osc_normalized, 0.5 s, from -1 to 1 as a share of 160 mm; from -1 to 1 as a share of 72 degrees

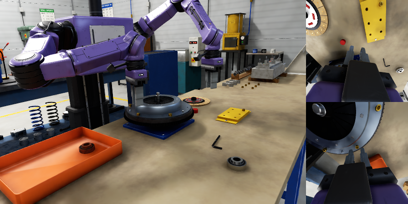R 405 -113 132, 0 0 -100, 92 -39 0, 22. L 529 233 143, 1 0 -100, 90 -44 1, 22. Base. Camera 983 -679 361, -64 72 -28, 76 65 -5

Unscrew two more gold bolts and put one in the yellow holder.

[0.000, 0.000, 0.000, 0.000, 0.000, 0.000, 0.53, -0.609, -0.510, -0.061, 0.000, 0.001, 0.030, 0.53, 0.000, 0.000, 0.000]
